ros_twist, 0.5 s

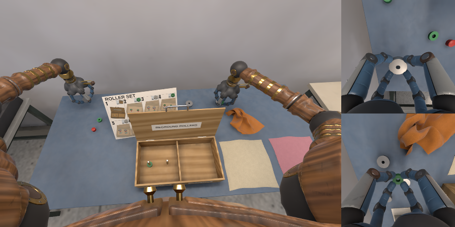R 663 -387 114, 1 0 -100, -70 71 0, 25, tips 0 -23 178, 23 0 179, 0 22 178, -22 0 178. L 764 536 98, 1 0 -100, -70 -71 -1, 47, tips 0 33 179, 33 0 179, -1 -34 178, -33 0 179. Base. Camera 107 -4 923, 51 -4 -86, -7 -100 0

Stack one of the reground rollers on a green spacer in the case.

right_twist: {linear: {x: -0.166, y: -0.073, z: 0.047}, angular: {x: 0.00, y: 0.00, z: 0.00}}
right_gripper: {position: 0.011}
right_thumb: {thumb_x: 0.000, thumb_y: 0.000, thumb_z: 0.000}
right_index: {index_x: -0.002, index_y: -0.002, index_z: 0.000}
right_middle: {middle_x: 0.002, middle_y: 0.002, middle_z: 0.002}
right_ring: {ring_x: 0.000, ring_y: 0.000, ring_z: 0.000}
left_twist: {linear: {x: -0.105, y: -0.003, z: 0.029}, angular: {x: 0.01, y: 0.01, z: 0.00}}
left_gripper: {position: 0.033}
left_thumb: {thumb_x: 0.000, thumb_y: 0.000, thumb_z: 0.000}
left_index: {index_x: 0.000, index_y: 0.000, index_z: 0.000}
left_middle: {middle_x: 0.000, middle_y: 0.000, middle_z: 0.000}
left_ring: {ring_x: 0.000, ring_y: 0.000, ring_z: 0.000}
cmd_vel: {linear: {x: 0.000, y: 0.000}, angular: {z: 0.000}}
